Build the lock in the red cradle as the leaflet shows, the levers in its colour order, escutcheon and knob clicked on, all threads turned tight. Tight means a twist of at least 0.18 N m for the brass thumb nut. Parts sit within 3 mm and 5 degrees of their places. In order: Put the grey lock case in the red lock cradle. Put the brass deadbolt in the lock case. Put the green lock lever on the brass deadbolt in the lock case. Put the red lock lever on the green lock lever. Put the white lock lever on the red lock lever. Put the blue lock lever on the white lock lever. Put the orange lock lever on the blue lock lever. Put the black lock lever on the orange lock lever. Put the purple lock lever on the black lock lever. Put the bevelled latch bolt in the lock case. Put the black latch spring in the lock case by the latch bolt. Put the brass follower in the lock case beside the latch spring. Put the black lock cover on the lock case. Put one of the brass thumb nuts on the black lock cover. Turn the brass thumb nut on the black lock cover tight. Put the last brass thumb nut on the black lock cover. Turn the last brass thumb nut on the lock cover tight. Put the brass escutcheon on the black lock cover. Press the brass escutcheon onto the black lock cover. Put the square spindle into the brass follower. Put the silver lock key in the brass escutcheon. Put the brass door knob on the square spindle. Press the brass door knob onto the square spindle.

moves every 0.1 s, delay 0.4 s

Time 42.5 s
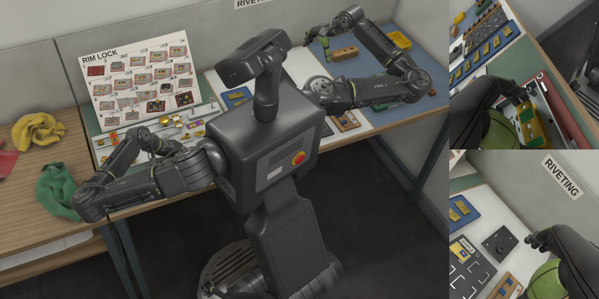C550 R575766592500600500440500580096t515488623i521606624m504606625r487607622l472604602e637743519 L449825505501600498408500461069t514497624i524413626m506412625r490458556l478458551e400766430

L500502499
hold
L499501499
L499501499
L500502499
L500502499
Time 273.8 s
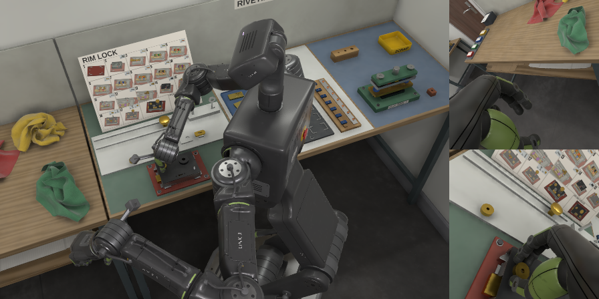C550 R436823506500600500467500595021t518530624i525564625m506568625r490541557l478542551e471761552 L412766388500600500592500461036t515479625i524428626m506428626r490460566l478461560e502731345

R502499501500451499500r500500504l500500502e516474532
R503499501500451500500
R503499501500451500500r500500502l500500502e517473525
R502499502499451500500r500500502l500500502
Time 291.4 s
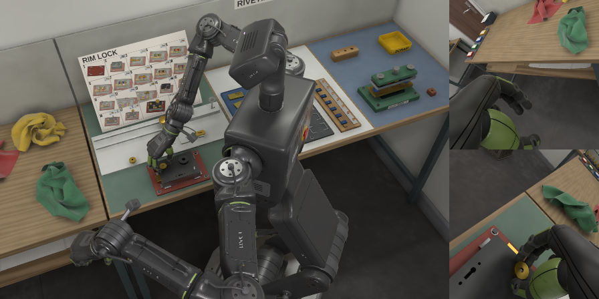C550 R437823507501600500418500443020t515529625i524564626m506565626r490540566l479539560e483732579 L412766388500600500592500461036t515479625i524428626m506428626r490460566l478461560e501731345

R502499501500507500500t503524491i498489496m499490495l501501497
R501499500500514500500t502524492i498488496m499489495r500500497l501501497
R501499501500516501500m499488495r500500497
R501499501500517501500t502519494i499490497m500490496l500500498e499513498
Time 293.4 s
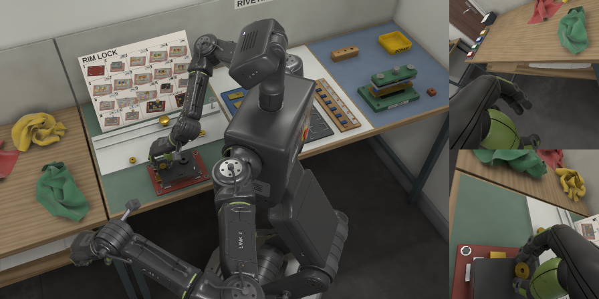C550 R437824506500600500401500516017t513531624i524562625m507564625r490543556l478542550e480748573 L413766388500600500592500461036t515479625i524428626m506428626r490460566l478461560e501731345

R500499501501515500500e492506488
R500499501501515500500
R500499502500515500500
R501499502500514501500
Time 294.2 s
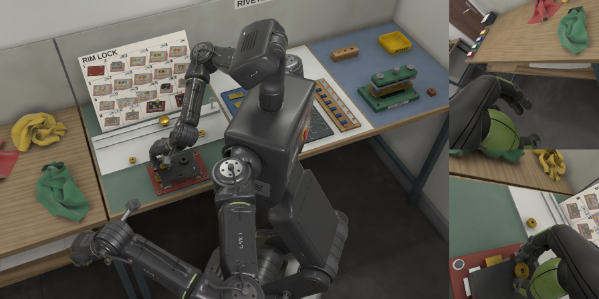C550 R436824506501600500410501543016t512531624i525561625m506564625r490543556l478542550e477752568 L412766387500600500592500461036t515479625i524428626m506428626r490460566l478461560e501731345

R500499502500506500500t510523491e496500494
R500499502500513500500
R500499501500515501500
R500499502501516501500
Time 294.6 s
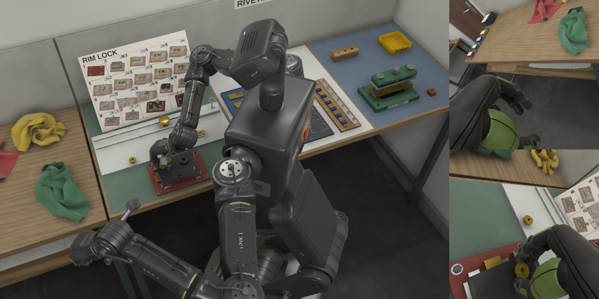C550 R437824506501600500413501548016t512532624i525561625m506564625r490543556l478542550e476753567 L413766388500600500592500461036t515479625i524428626m506428626r490460566l478461560e501731345

R500499502501516500500
R500499502500515500500
R500499502500509500500
hold
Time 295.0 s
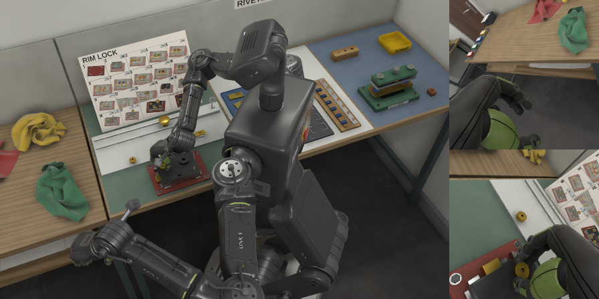C550 R436824506500600500424500565015t513532624i525561625m506564625r490543556l478542550e474756562 L413766387500600500592500461036t515479625i524428626m506428626r490460566l478461560e501731345

hold
R500499502500507501500e497500494
R499499502500513501500
R499499502500515500500t509524492i497490497
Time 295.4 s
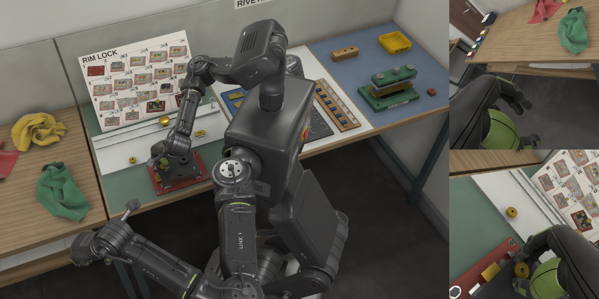C550 R436824506501600500434500575016t513532624i525561625m506563625r490543556l478542550e474759559 L413766388500600500592500461036t515479625i524428626m506428626r490460566l478461560e501731345

R499499502500516500500
R500499502500516500500
R500499502500515500500
R500499502500509500500t511524491
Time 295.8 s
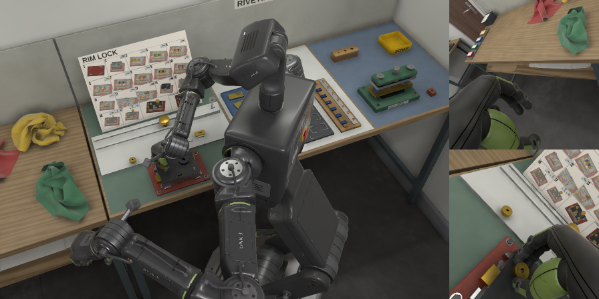C550 R436824506500600500446500584015t513532624i525561625m506563625r490543556l478542550e473760556 L413766388500600500592500461036t515479625i524428626m506428626r490460566l478461560e501731345

hold
hold
R501499502500501501500t506513497i498496499m500494498
Rt499500500i500499500m500499500
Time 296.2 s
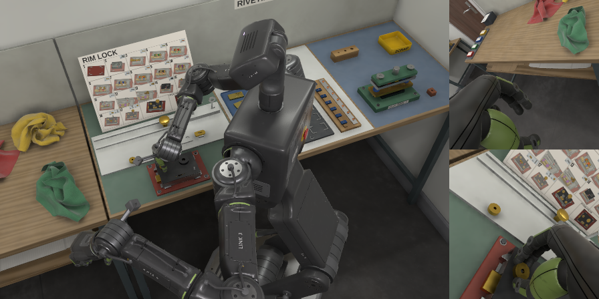C550 R436824506501600500463500593015t512531624i525560625m506564625r490543556l478542550e473763553 L412766387500600500592500461036t515479625i524428626m506428626r490460566l478461560e501731345

R500498502t500498500i500502500m500502500e497494498
R501497502500497500500t500496500i500504500m500504500e495486501
R501497501500480500500t502492500i500510500m500509500r500499502l500499501e496478510
R502499501500461500500t503493499i499509500m500506500r500497504l501498505
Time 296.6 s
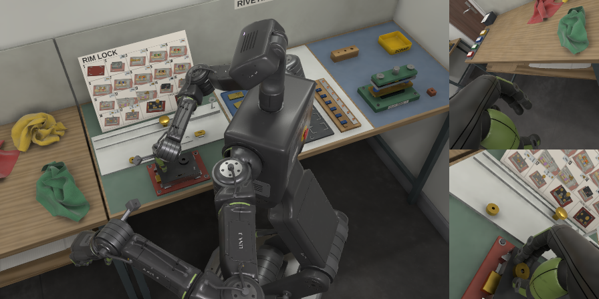C550 R436823506500600500464500593016t513531625i525560625m506564625r490543556l478542550e473763553 L413766388500600500592500461036t515479625i524428626m506428626r490460566l478461560e501731345

R503499500500453499500t502496499r500499505l500498504
R503499500500451499500t501500500r500499503l501498506
R502499500500451500500t501501500r500501504
R502499500499451500500l501499504e518477531
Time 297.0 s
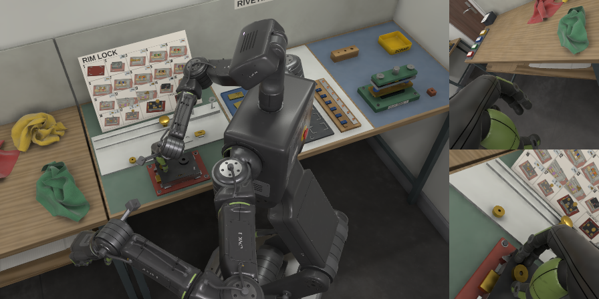C550 R436823507500600500438500579032t513523625i525569625m506571626r490542558l478541552e472755558 L412766388500600500592500461036t515479625i524428626m506428626r490460566l478461560e501731345

R502499501499452500500r500501503l500500502
R502498501499452500500r500500502e517473524
R502499501499451500500l500500501
R501499501499455500500e501462502
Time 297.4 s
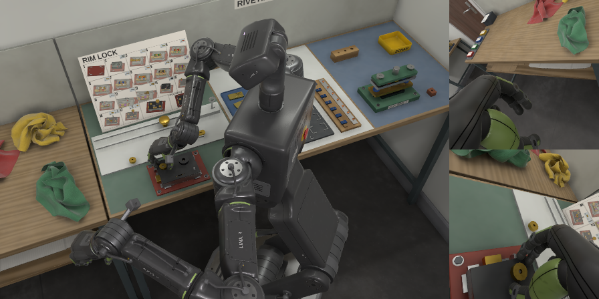C550 R436823507501600501401500516034t515522624i524571625m506571625r490541563l479539558e479746573 L413766388500600500592500461036t515479625i524428626m506428626r490460566l478461560e501731345

R500498501499473500500r500499501
R499497500499491500500
R501499500
Rr500499501
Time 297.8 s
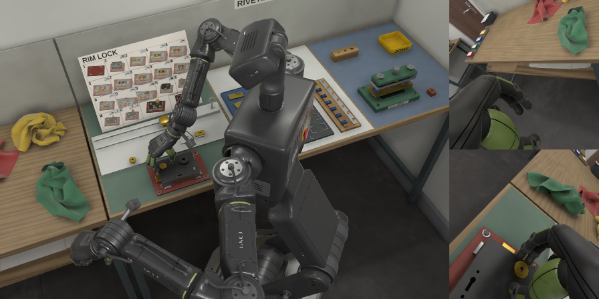C550 R437823507500600501412501453034t515522624i524571625m506571625r490542565l479539559e483737580 L413766388500600500592500461036t515479625i524428626m506428626r490460566l478461560e501731345

hold
R501499501500500500500
R501500500
hold
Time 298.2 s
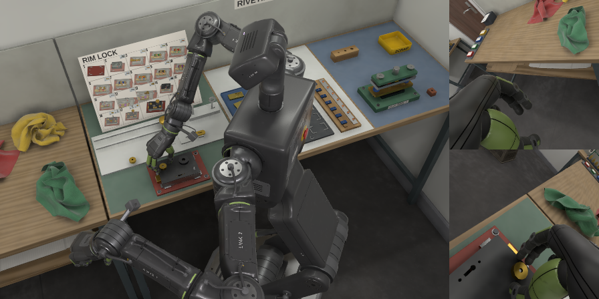C550 R437823507500600500420500440034t515522624i524571625m506571625r490541566l479539560e482729578 L412766388500600500592500461036t515479625i524428626m506428626r490460566l478461560e501731345

R501501500t500505500i500496500m501495500
hold
Rm500495500
Rt500504500i500496500m500495500
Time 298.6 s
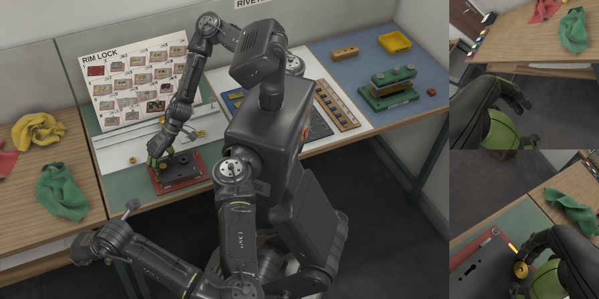C550 R437823507501600500420500440034t515522624i524571625m506571625r490540566l479539560e482729578 L412766388500600500592500461036t515479625i524428626m506428626r490460566l478461560e501731345

Rt500504500i500496500m500494500
Rt500504500i500496500m500500499
Rt500504500i500498500
Rt500504499m500496499
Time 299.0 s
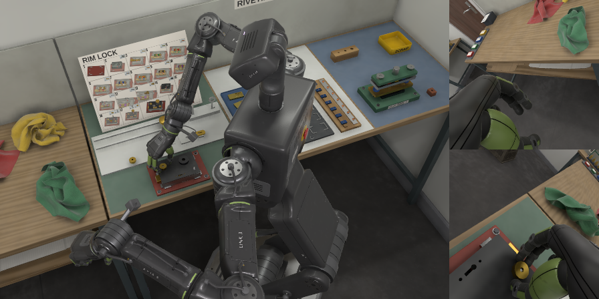C550 R437824507500600500420500440025t515527624i524567625m506567626r490540566l479539560e482730578 L412766388500600500592500461036t515479625i524428626m506428626r490460566l478461560e501731345

R502499500500504500500t501511496i499495498m499490497r500500498l500501498
R502499500500511500500t501514495i499492498m499488497r500500497l501500497
R502499500500515500500
R501499500500516501500t502515495i499492498r500500497l501501497
R501499500500517501500t504517494i498492497m500489495r500500497l501500497
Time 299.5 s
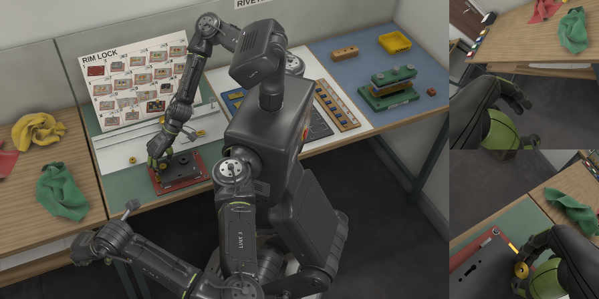C550 R437824507500600500420500440020t515530625i524565625m506566625r490540566l479539560e482730578 L412766388500600500592500461036t515479625i524428626m506428626r490460566l478461560e501731345

R501499501500517500500t505520493i498491497m500488495
R501499501500517500500r500500497l500500498
R501498501500517500500l500500498
R501499501500517500500t507520493r500500497e494509492
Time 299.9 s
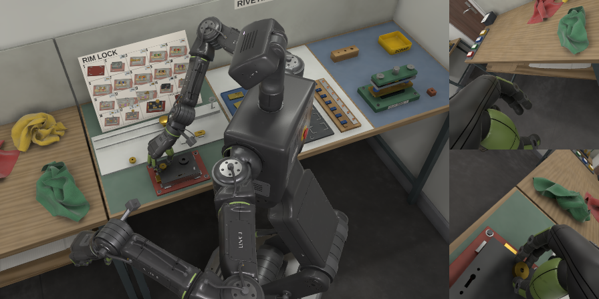C550 R437824506500600500409500460017t513532623i524563625m506564626r490540562l479540556e484738580 L412766388500600500592500461036t515479625i524428626m506428626r490460566l478461560e501731345

R501499501501517500500r500501498l500501498
R501499501501517500500
R500499501500517500500
R501499501500513500500t509520493i497491497r499501499l500501499
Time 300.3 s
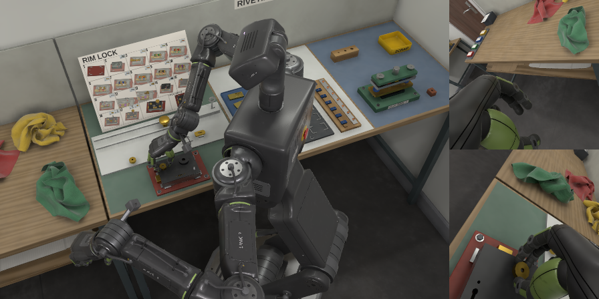C550 R437824506500600499402500481016t512532623i525563625m506564626r491540560l479540553e483743579 L412766387500600500592500461036t515479625i524428626m506428626r490460566l478461560e501731345

R501499501500507500500
R501499500500502500500
Rt511520493m500490496r500501499l500501500
hold
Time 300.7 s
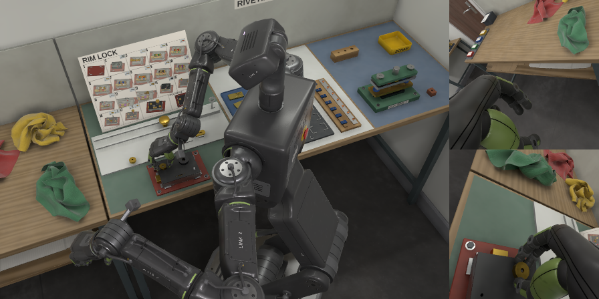C550 R437824506500600500400500506016t511532623i525563625m506563625r491541558l479540552e481747575 L412766388500600500592500461036t515479625i524428626m506428626r490460566l478461560e501731345

R501499500500504500500e496498496
R501499500500510500500
R501499500500514500500
R501499499500515500500
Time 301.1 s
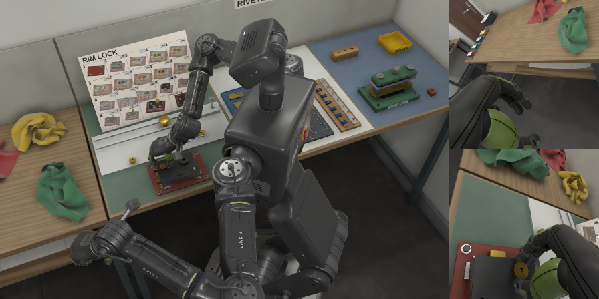C550 R437824506500600500401500512016t512532623i524563625m506563625r490542556l478542551e480748574 L412766388500600500592500461036t515479625i524428626m506428626r490460566l478461560e501731345

R500499499500516500500t512521493i498490497r500501499
R500499499500516500500
R501499500500512501500
R501499499500506501500t515521492
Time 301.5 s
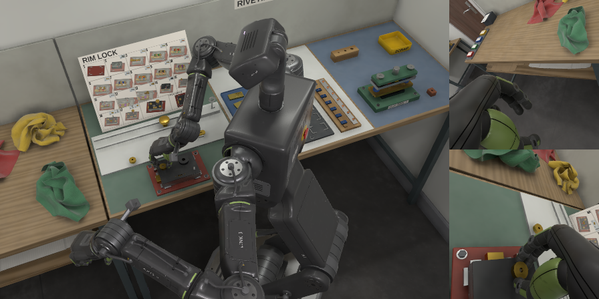C550 R437824507501600500404501529016t511532623i524563625m507563625r490542556l478542551e478750571 L412766388500600500592500461036t515479625i524428626m506428626r490460566l478461560e501731345

hold
hold
R500499500500507500500e495499493
R500499500500514500500
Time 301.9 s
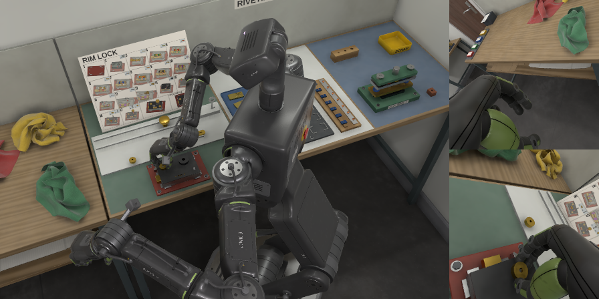C550 R436824506500600500410500545016t511532623i524563625m507563625r490543556l478542551e477753567 L412766388500600500592500461036t515479625i524428626m506428626r490460566l478461560e501731345

R500499499500516500500
R499499499500516500500i497489496m499490496
R499498498499516500500
R499498499499515501500
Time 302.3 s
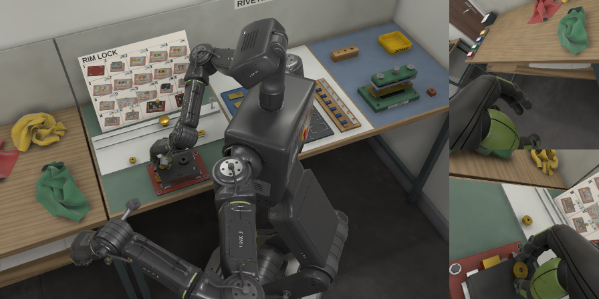C550 R437824507500600500415500553016t511532623i524563625m507562625r490543556l478542551e475753565 L413766388500600500592500461036t515479625i524428626m506428626r490460566l478461560e501731345

R499499499500510501500
Ri498487496m499495498
hold
Rm500497499
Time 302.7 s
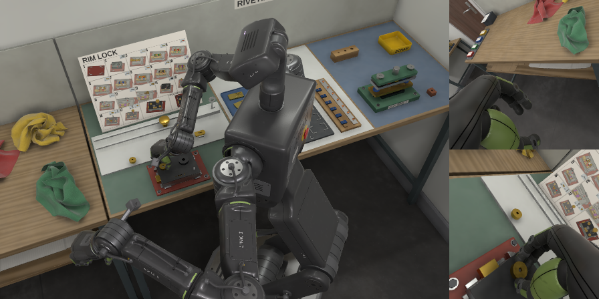C550 R437824507501600500429500571014t511532623i523564625m506559624r490543556l478542551e474757561 L413766388500600500592500461036t515479625i524428626m506428626r490460566l478461560e501731345

R497498498499501500500
R497498498499507500500
R497498498499513501500
R496498498500515501500
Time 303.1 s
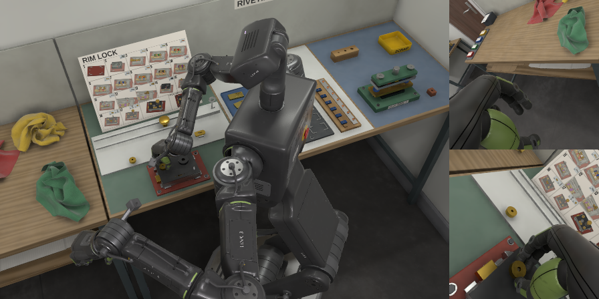C550 R437824507501600501432500573013t511533623i523564625m505558624r490543556l478542551e474758560 L413766388500600500592500461036t515479625i524428626m506428626r490460566l478461560e501731345

R496498497500515501500e495505486
R496498498499516501500e496504488
R496498498499515501500
R496498498499509501500
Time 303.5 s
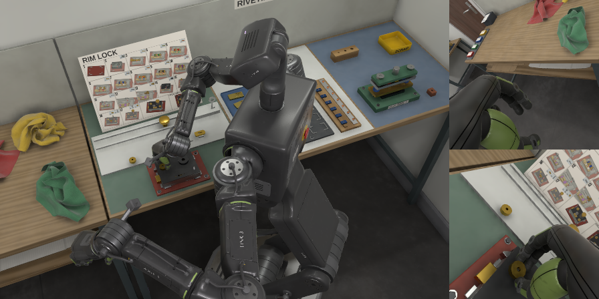C550 R437824507501600501444500583013t510533623i523563625m506558624r490543556l478542551e473760557 L413766388500600500592500461036t515479625i524428626m506428626r490460566l478461560e501731345

Ri498487495
hold
R497499500500501501500
hold
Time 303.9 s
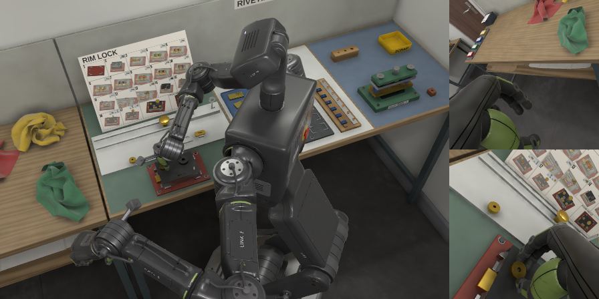C550 R437824507501600501459500591013t509533623i523563625m506559625r490543556l478542551e473762554 L413766388500600500592500461036t515479625i524428626m506428626r490460566l478461560e501731345

Rt510516495i499490497m499495498
Rt503505499i500497499m500498499
R497498500499501501500t500499500i500501500m500501500
Rt500497500i500503500m501504500
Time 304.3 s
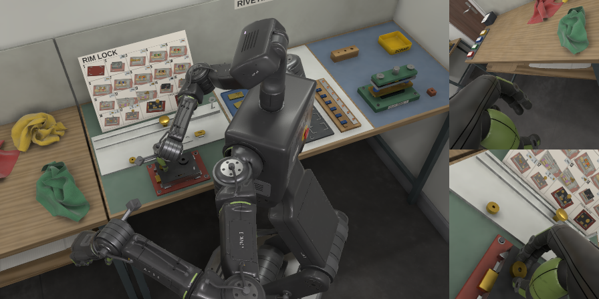C550 R437824506501600501461500592015t514532624i522564625m506560625r490543556l478542551e473762553 L413766388500600500592500461036t515479625i524428626m506428626r490460566l478461560e501731345

R498497500500497501500t501496500i499505500m500505500
R499497500500479500500t502493500i500508500m500510500r500500503l501498502
R501498501500461500500t503493500i501504500m500509500r500499503l500499503e505479527
R503499502500453500500t502496500m500505500r500498507l501498506
R503499502500452500500r500499503l500499503e512475533
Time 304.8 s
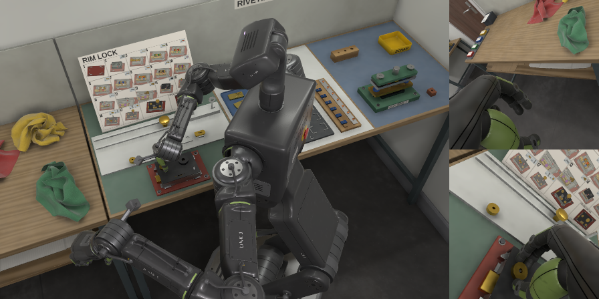C550 R436823506500600500459500591023t513528624i523567625m506564625r490543556l478542551e472762553 L412766387500600500592500461036t515479625i524428626m506428626r490460566l478461560e501731345

R503499501499451499500m500499500l501498503
R502499500499451499500r500500502l500499503e518475532
R502499500499451500500
R502499501499451500500e516471523
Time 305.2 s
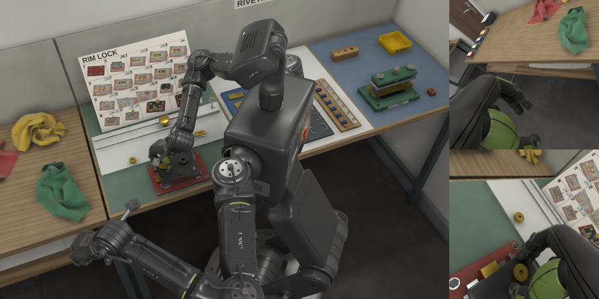C550 R436823506500600500417500556035t515522624i523571625m506572625r490541561l479540555e474755563 L412766388500600500592500461036t515479625i524428626m506428626r490460566l478461560e501731345

R502499502499452500500r500500502l500500501
R501498502499455500500e499460500
R500498501499472501500r500500502
hold
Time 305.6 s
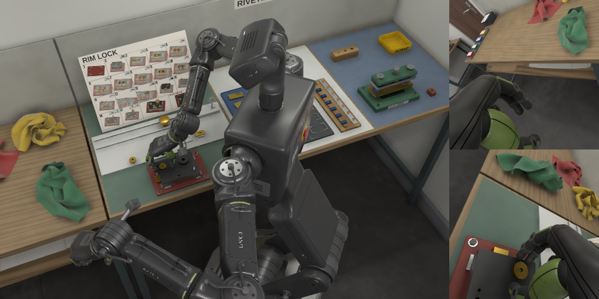C550 R437823506501600500403501475034t515522624i524571625m506571625r490541563l478539559e483741579 L412766388500600500592500461036t515479625i524428626m506428626r490460566l478461560e501731345

Rr500499501
hold
hold
hold
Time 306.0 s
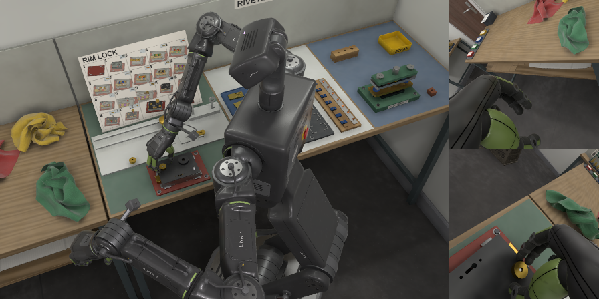C550 R437823507500600500423500437034t515522624i524571625m506571625r490541565l478539559e483730579 L412766388500600500592500461036t515479625i524428626m506428626r490460566l478461560e501731345

R500500500
R500501499t500504500i500496500m500495500
hold
Ri500496500
Rt500503500i500496500m500495500
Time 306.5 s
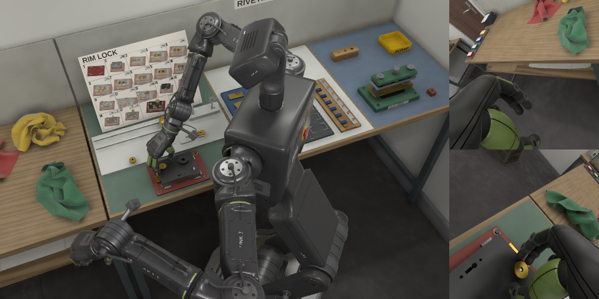C550 R437823507500600500422500437034t515522624i524571625m506571625r490540566l478539559e483731579 L413766388500600500592500461036t515479625i524428626m506428626r490460566l478461560e501731345

Ri500496500m500495500
Rt500503500i500496500
Rt499503501i500501500m500501500
R502500501i500501500
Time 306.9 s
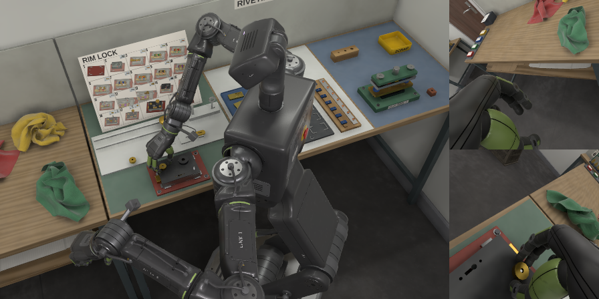C550 R436823506500600500422500437026t515526624i524567625m506567625r490540566l478539559e483731579 L412766388500600500592500461036t515479625i524428626m506428626r490460566l478461560e501731345

R502500501500501500500t500504500
R502499501500507500500t500506500
R501499500500513500500t500506500
R501499500500516500500t501508498i499495499m500495498r500500499
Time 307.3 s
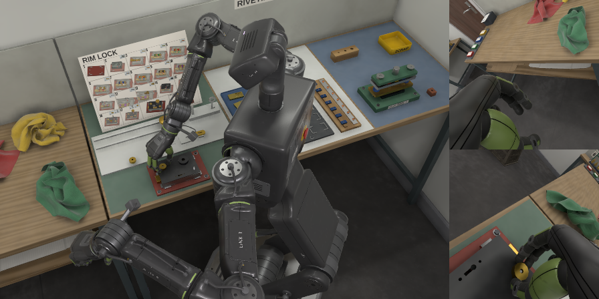C550 R436823506500600500422500437021t515528624i524564625m506564626r490540566l478539559e483731579 L412766388500600500592500461036t515479625i524428626m506428626r490460566l478461560e501731345

R501499500500517500500t502516494i499491497m500491496r500500497l501501498
R500499500500517500500t504522491i498487496m500488495
R500499500500517501500t504518493i498490497m500491497r500500497l501501497e497511496
R500499500500517501500t505516495i498492498m500493498r500500497
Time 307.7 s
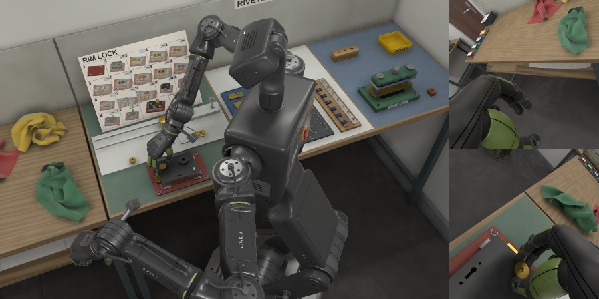C550 R437823507500600500414500448020t514531625i524566626m506566626r490540566l478539559e484736580 L413766388500600500592500461036t515479625i524428626m506428626r490460566l478461560e501731345

R500499500500517500500t507519494i498492498m499492497l500500498
R500498500500516500500t509521493i499491498m499491497r500500497l500500498
R501499500500516500500t510523492i498491497m499490496r500500497l500500498
R500499500500517500500t512523492l500501498
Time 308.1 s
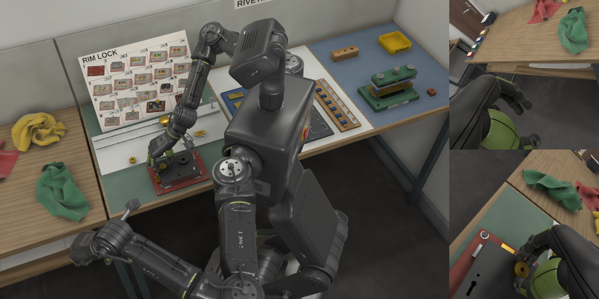C550 R437824506500600500404500472017t511532624i524563625m506564625r490540563l479540557e484742579 L412766388500600500592500461036t515479625i524428626m506428626r490460566l478461560e501731345

R500499500501516500500r500501497l500501498
R500499500501510500500
R500499501500504500500t513523491l500501498
Rt509523491r499501499
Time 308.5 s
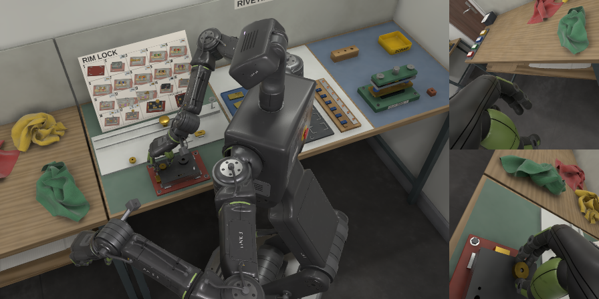C550 R437824506500600499400500496016t509532624i524563625m506565625r491540559l479540554e482747577 L412766388500600500592500461036t515479625i524428626m506428626r490460566l478461560e501731345

hold
R500499501500501501500
R500499501500507500500t508522492i498491497r500502499e495500494
R500499501500512500500
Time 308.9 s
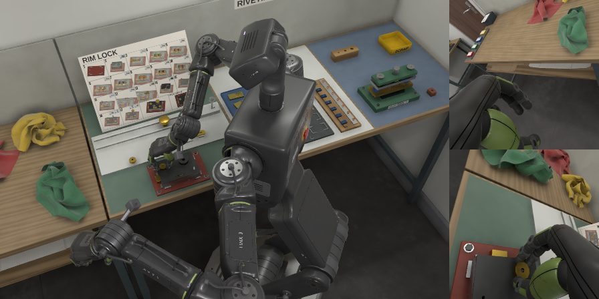C550 R437824506501600500400501509016t514532624i524562625m505564625r491541557l478541552e481749575 L413766387500600500592500461036t515479625i524428626m506428626r490460566l478461560e501731345

R499499501501515500500
R499499502501516500500
R500499502500516500500
R500499502500515500500
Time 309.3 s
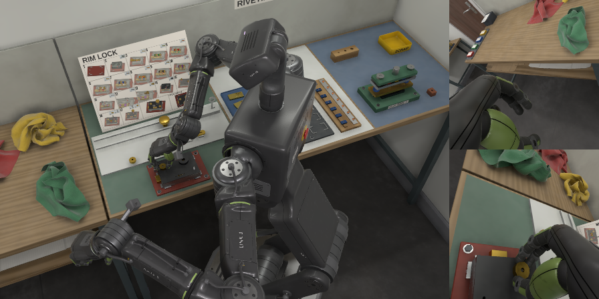C550 R437824506500600500401501515016t514533624i524562625m505565625r490542556l478542551e480750573 L413766388500600500592500461036t515479625i524428626m506428626r490460566l478461560e501731345

R500499503500510500500t511522492m500488496
hold
Rt514522492i498493498m500487495
hold
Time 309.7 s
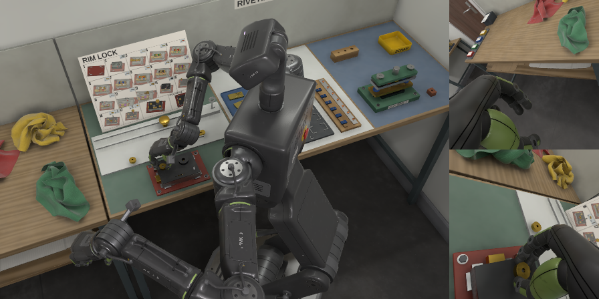C550 R436824505501600500407501537016t511533624i524561624m506566625r490543556l478542551e478754569 L413766387500600500592500461036t515479625i524428626m506428626r490460566l478461560e501731345

Rt511517494i498495498m500490496
Rt503506499i499498499m500497499
Rt499499500i500501500m500501500
R500499503t500497500i500503500m499503500
Rt501496500i500505500m499505500
Rt503492500i499508500m500505500r500498504l500499501
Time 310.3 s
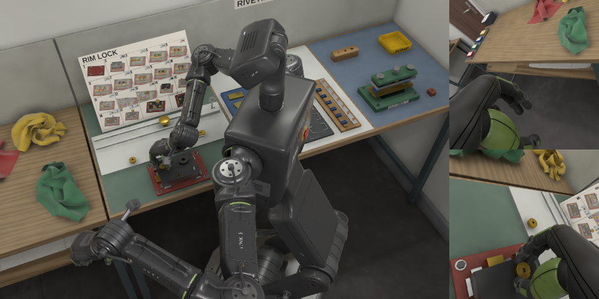C550 R436823505500600499409501541016t511532624i524561624m506566625r490543556l478542551e477754568 L413766388500600500592500461036t515479625i524428626m506428626r490460566l478461560e501731345

Rt504492500m500502500r500499504l500498505
R501499500500499500500t504495500i499504501r500498507l500499504
R501498500500497500500t502499500r500500504l500499503e499495501
R501497500500497500500l500500502e498494500
